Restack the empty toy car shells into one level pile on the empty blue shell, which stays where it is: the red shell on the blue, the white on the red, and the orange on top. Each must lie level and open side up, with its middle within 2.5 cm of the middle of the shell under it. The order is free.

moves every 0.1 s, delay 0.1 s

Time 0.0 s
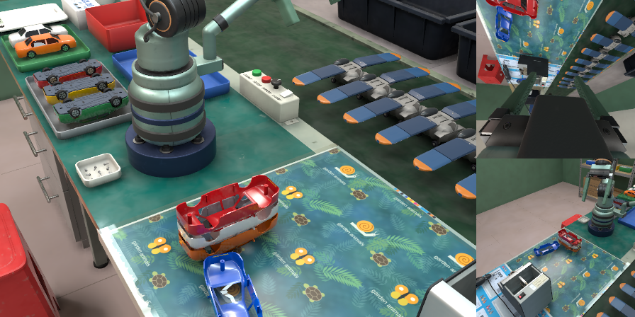C535 R523557415544583465571492570080

hold
R499501499501502499500
R497502498502505498500
R494504495504511497500
R490506491506517495500
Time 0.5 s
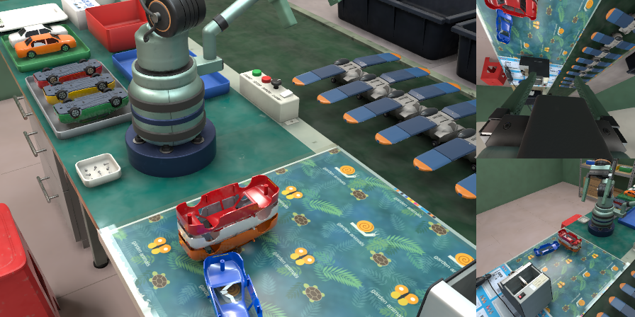C535 R522558414544583465574489566080

R486509488508523493500
R483512485509527492500
R481514484509529491500
R480515484510530491500
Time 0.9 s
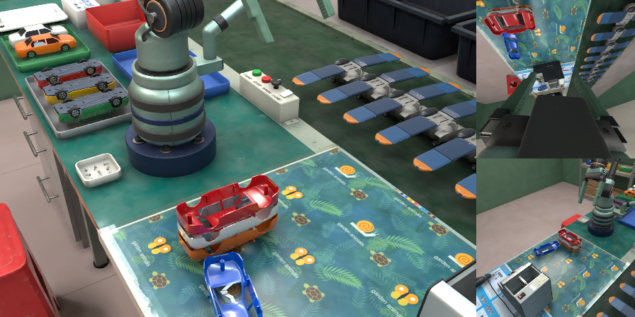C535 R518561410540583461588476540080

R480516484510530491500
R479518483510530492500
R479521483511530493500
R479524484511530493500
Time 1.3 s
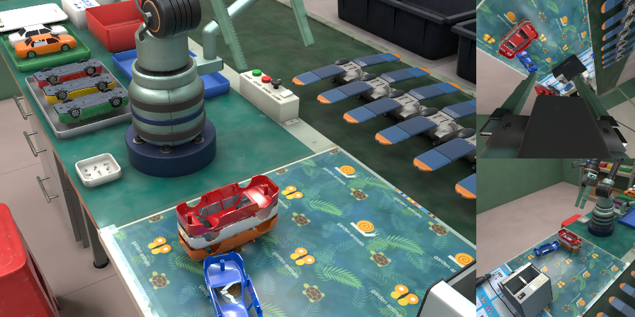C535 R510568403534584457592461495080

R479528485512529495500
R479531487515528497500
R481537490518527500500
R483542492519526502500
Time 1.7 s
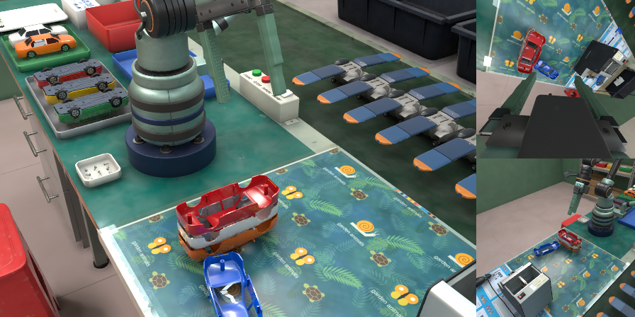C535 R501581397521591464575461446080

R485548494520523505500
R487552497520518507500
R490550500518513507500
R494543501514507506500
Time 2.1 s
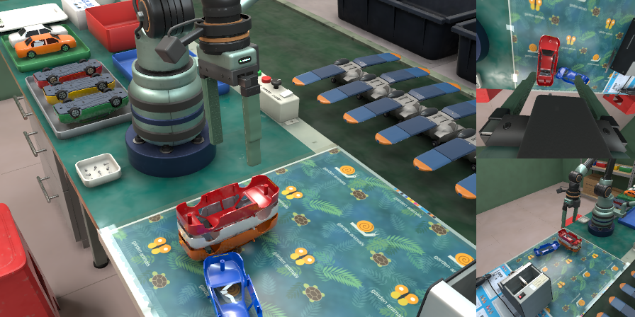C535 R496602395506599488555487418080

R497532501509502504500
R498521501504500502500
R499511500
R500504500500500500500
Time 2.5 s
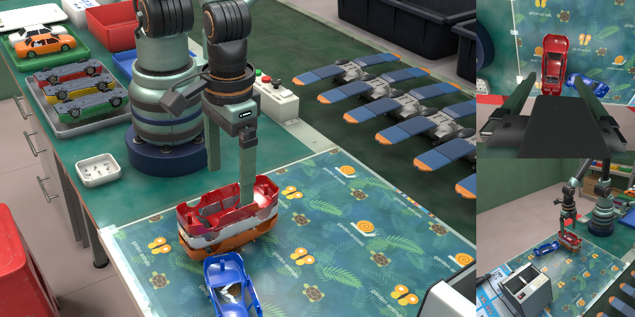C535 R495613396500600500552500415080

hold
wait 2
R500505502
R499511504500501500500
R499516505
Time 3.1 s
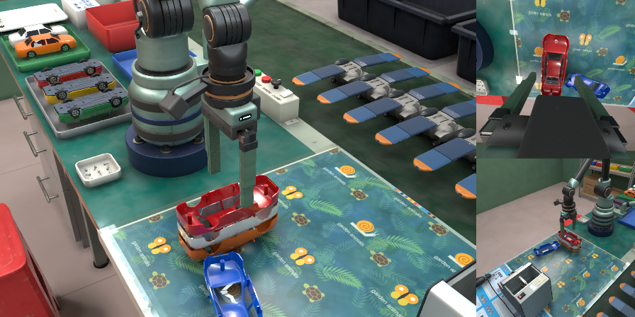C535 R495615396500600500552500415080

R499518503
R500516501
R500513501
R500508500
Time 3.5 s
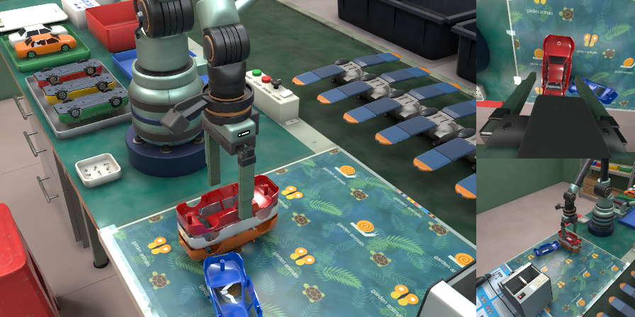C535 R494622397500600500551500414080

R500505500500500500470
hold
hold
hold
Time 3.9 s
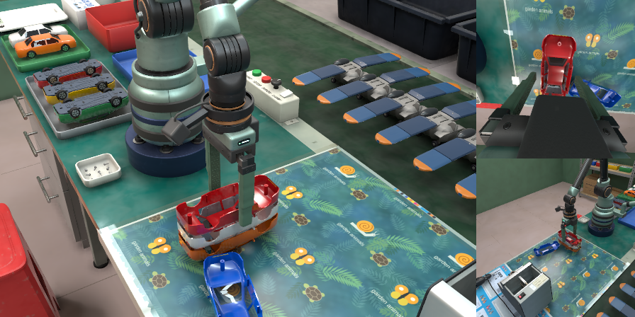C535 R494624397500600500551500414069

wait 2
R500499500
R500494500500500500490
R500487499500501500500
R500478495500505500500
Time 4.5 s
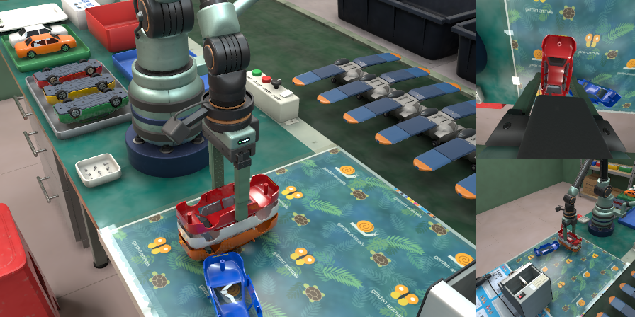C535 R494624397500600500551500414057

R500472490500510500500
R501475481500520500500
R502484475500529500500
R502492474500534500500
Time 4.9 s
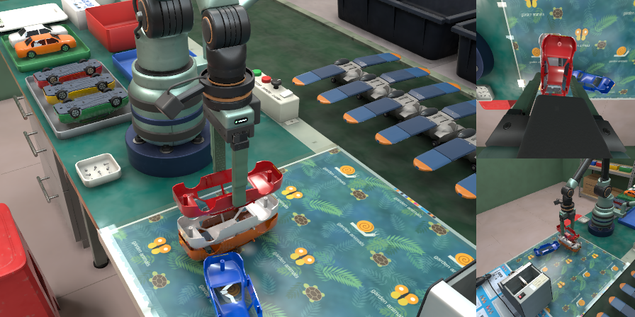C535 R494613393500600500537499407057

R501497474500535500500
R501500475500535500500
R502502477500535500500
R501503478500536500500
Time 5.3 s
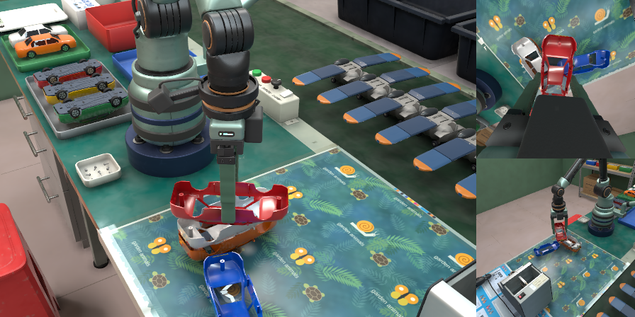C535 R495611383500600500494500400057

R501504478499536500500
R501507478499535500500
R502509478500535500500
R501512478500535500500
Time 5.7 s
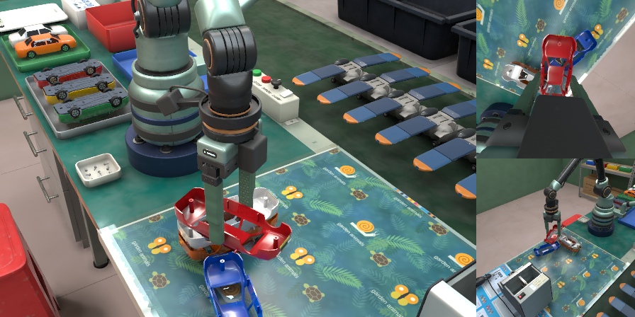C535 R496613373500600500440500420057

R501515480499534500500
R501518484499529500500
R501519488499524500500
R500516493500517500500
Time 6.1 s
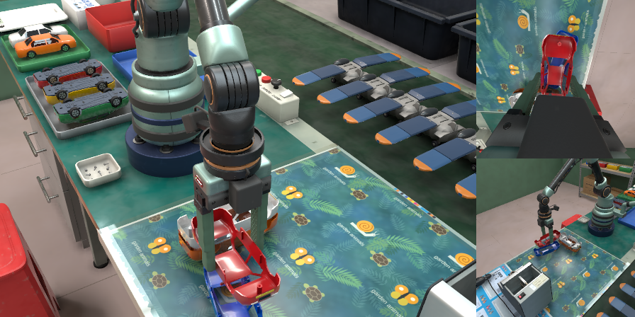C535 R496619365500600500410500456057

R500511497500510500500
R500506500500504500500
hold
R500500500500500500500
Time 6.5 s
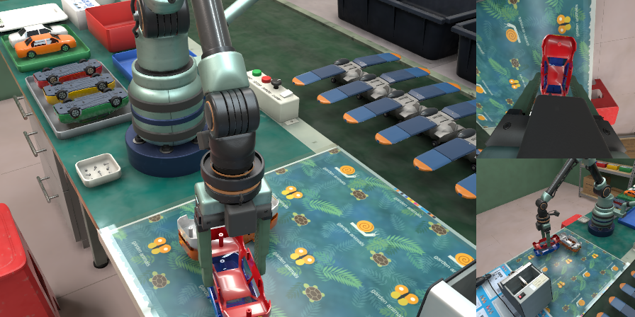C535 R496624363500600500404500473057

hold
R500501500
R500505500
R501510500
R501512500
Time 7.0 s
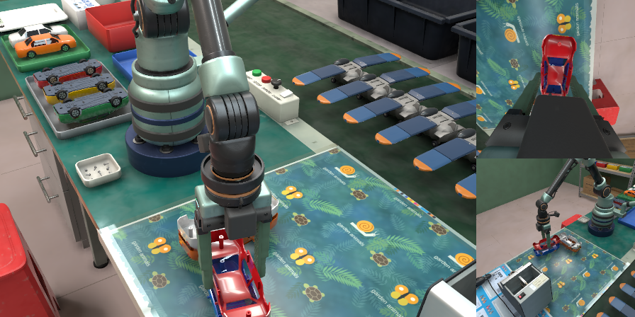C535 R496626363500600500404500473057

R500512500
R500509500
R500505500
R500503500
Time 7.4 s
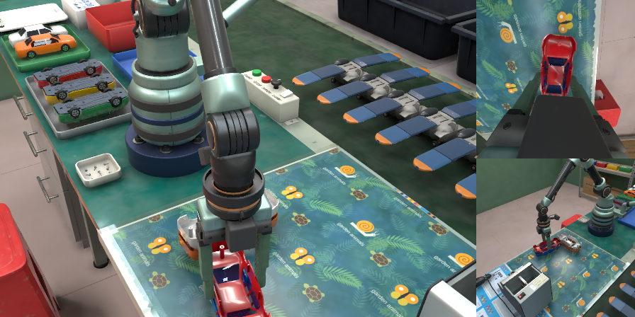C535 R496630362500600500404500473057

R500503500500500500523
hold
hold
hold
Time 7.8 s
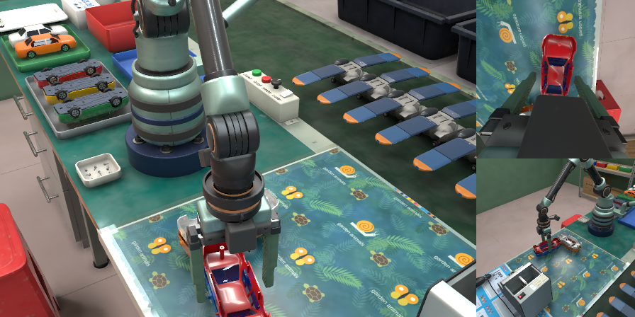C535 R496631362500600500404500473080

R500498500
R500492500
R500486501
R500480504500496500500
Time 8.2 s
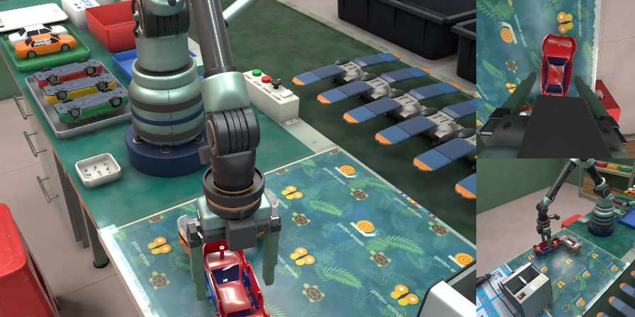C535 R496629362500600500404500473080

R499477509500491500500
R499480515500482500500
R499486520500472500500
R499492522500467500500
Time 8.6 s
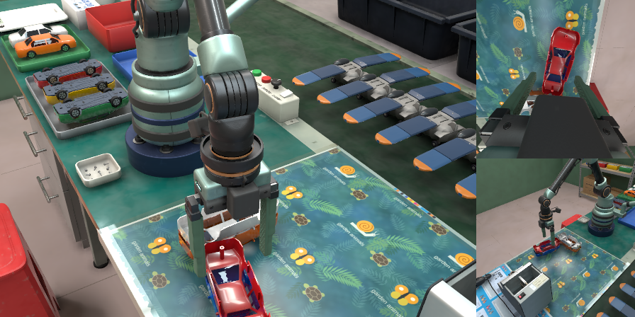C535 R496621367500600500411500455080

R499496522501465500500
R499498521501464500500
R499499520500464500500
R499500520500465500500
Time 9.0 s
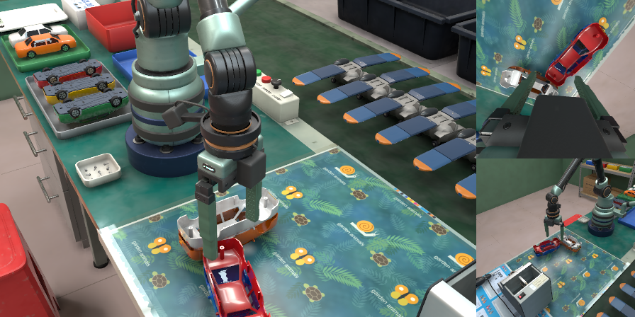C535 R496619376500600500445500417080

R499501520501465500500
R498502520501464500500
R498502520500464500500
R499502521500465500500
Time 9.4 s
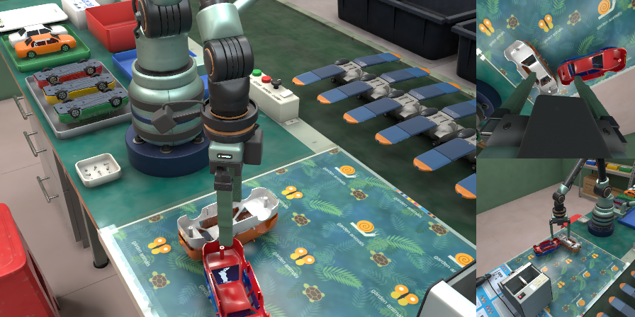C535 R495620385500600500493500400080

R499503522500466500500
R499504522500470500500
R499505519500475500500
R499505514501483500500
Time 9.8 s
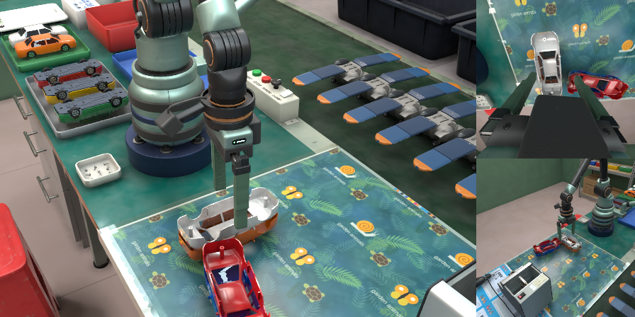C535 R495621394500600499539499408080

R499505509501490500500
R500503504500495500500
R500501502
hold
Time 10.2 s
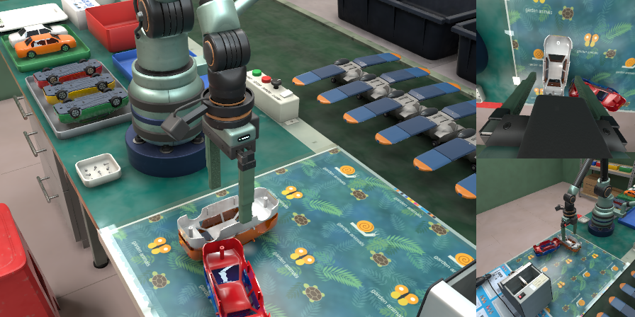C535 R494623397500600500551500414080

hold
R500507499
R500514499
R500517499
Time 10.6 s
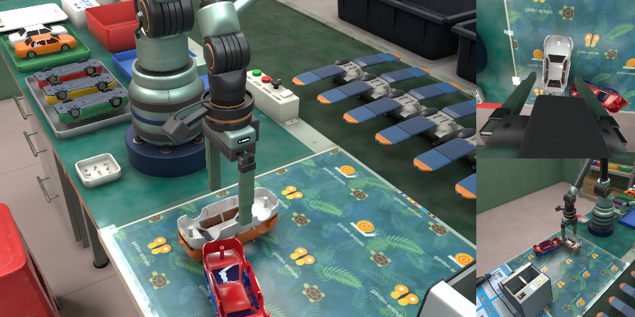C535 R494625397500600500551500414080

R500515500
R500511500
R500507500500500500470
hold
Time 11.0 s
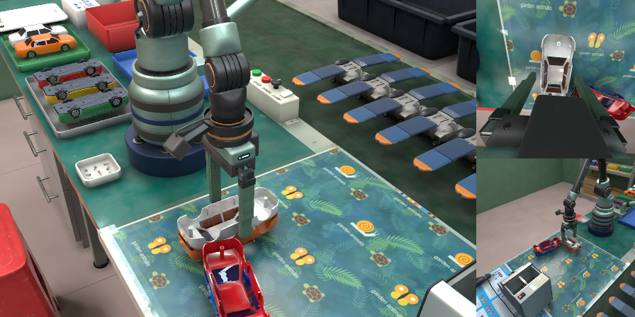C535 R494630397500600500551500414080

hold
R500500500
hold
hold
R500499500
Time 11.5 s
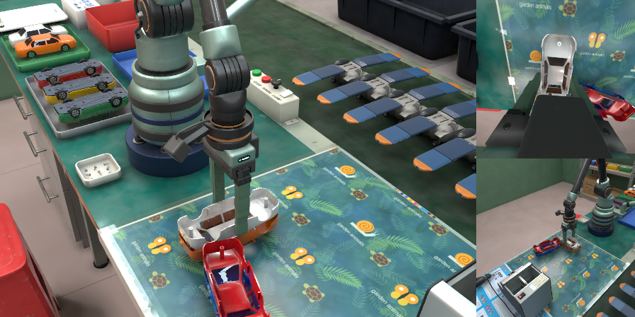C535 R494631397500600500551500414057

R500494500500500500490
R500487500500501500500
R500476499500505500500
R501467498500510500500
